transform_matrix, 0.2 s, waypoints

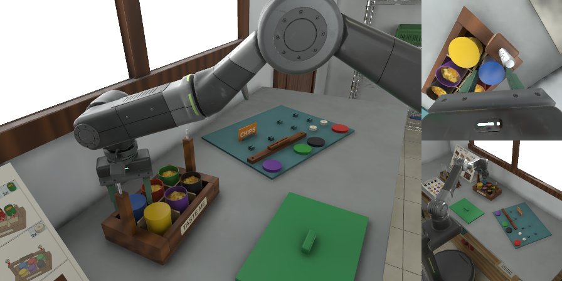R 756 246 89, 0 0 -100, 65 76 0, 62. Base. Camera 299 574 526, 50 -72 -48, -84 -54 -5
matrix: -0.764 0.645 -0.001 0.756 0.645 0.764 -0.003 0.246 -0.002 -0.003 -1.000 0.089; gripper: 0.062
base: 0.000 0.000 0.000

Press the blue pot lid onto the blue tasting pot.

matrix: -0.764 0.645 0.000 0.756 0.645 0.764 -0.001 0.246 -0.001 -0.001 -1.000 0.090; gripper: 0.074
